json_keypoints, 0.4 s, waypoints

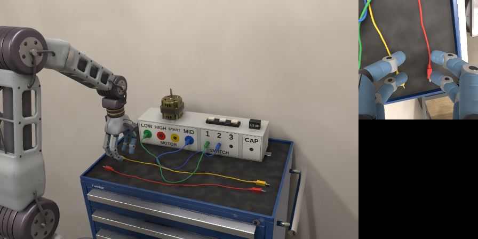R 702 -25 78, -1 -1 -100, -97 23 1, 36, tips 19 -26 146, 18 26 146, -18 26 146, -18 -26 146. Camera -199 -690 737, 81 39 -44, 40 -91 -6
{"arm": {"points": [703.2, -24.0, 197.9, 729.5, -31.3, 77.7, 675.4, -18.4, 78.0], "thumb": [18.5, -25.9, 146.3], "index": [18.4, 25.7, 146.4], "middle": [-18.4, 26.1, 146.5], "ring": [-18.4, -25.9, 146.4]}}

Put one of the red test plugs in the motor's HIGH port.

{"arm": {"points": [684.5, 12.0, 180.4, 711.5, 7.3, 60.2, 656.2, 16.3, 60.6], "thumb": [18.5, -25.7, 146.3], "index": [18.4, 25.9, 146.4], "middle": [-18.4, 25.8, 146.4], "ring": [-18.4, -26.0, 146.2]}}
